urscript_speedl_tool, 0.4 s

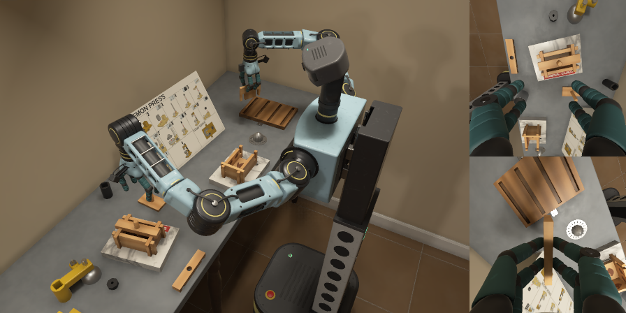R 53 905 1459, 0 100 1, 49 1 -87, 5, tips 18 -10 130, 19 12 130, -19 11 131, -19 -10 130. L -291 831 783, 0 100 0, -87 0 49, 70, tips 19 43 131, 19 -43 131, -19 -43 131, -19 43 131. Base. Camera 1113, -1 67 74, 100 1 0

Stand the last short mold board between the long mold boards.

speedl(in_tool([-0.096, 0.175, 0.001, -0.02, 0.00, 0.72]), a=5) # right
rq_move(255) # right
set_thumb([0.000, 0.000, 0.000]) # right
set_index([0.000, 0.000, 0.000]) # right
set_middle([0.000, 0.000, 0.000]) # right
set_ring([0.000, 0.000, 0.000]) # right
speedl(in_tool([0.001, 0.000, 0.000, 0.00, 0.00, 0.00]), a=5) # left
rq_move(97) # left
set_thumb([0.000, 0.000, 0.000]) # left
set_index([0.000, 0.000, 0.000]) # left
set_middle([0.000, 0.000, 0.000]) # left
set_ring([0.000, 0.000, 0.000]) # left
set_base([0.000, 0.000, 0.000])
